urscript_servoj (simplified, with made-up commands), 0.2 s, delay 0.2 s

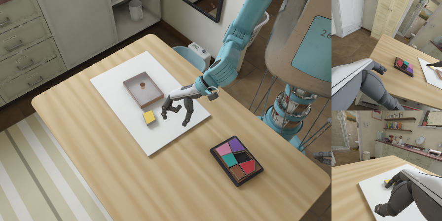R joints -4 12 -1 120 -26 -83 98, 423 -373 891, 52 4 -85, 8 -100 0, 35, tips 15 12 124, 16 81 126, 7 44 74. L joints -1 45 -31 132 47 -46 73, 308 69 939, -21 -85 -49, -93 2 36, 96, tips 15 12 123, 21 -106 124, 4 -106 125. Torso joints 373. Base. Camera 879 -169 1667, -50 -26 -82, -46 89 0
right: servoj([-0.0730, 0.2164, -0.0112, 2.1018, -0.4510, -1.4491, 1.7189])
right: rq_move(161)
right: set_thumb([0.015, 0.012, 0.124])
right: set_index([0.016, 0.081, 0.126])
right: set_middle([0.007, 0.044, 0.074])
left: servoj([-0.0207, 0.7860, -0.5430, 2.2988, 0.8160, -0.8111, 1.2786])
left: rq_move(0)
left: set_thumb([0.015, 0.012, 0.123])
left: set_index([0.021, -0.106, 0.124])
left: set_middle([0.004, -0.106, 0.125])
set_torso([0.373])
set_base([0.000, 0.000, 0.0000])

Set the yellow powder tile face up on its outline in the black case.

right: servoj([0.0438, 0.2260, -0.0386, 1.9896, -0.5466, -1.6598, 1.9287])
right: rq_move(162)
right: set_index([0.016, 0.082, 0.126])
right: set_middle([0.007, 0.044, 0.073])
left: servoj([-0.0205, 0.7853, -0.5437, 2.2970, 0.8161, -0.8103, 1.2775])
set_base([0.000, 0.000, 0.0001])
